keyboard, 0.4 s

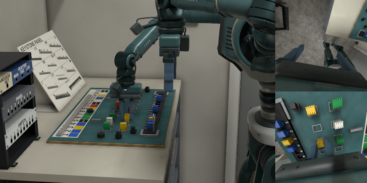R -49 571 1550, 1 100 0, -99 0 14, 22. L 77 306 1084, 0 100 0, 14 0 99, 110. Base. Camera 1487, -1 30 96, 100 2 0

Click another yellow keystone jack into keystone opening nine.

R> d3 r16 w3 x21
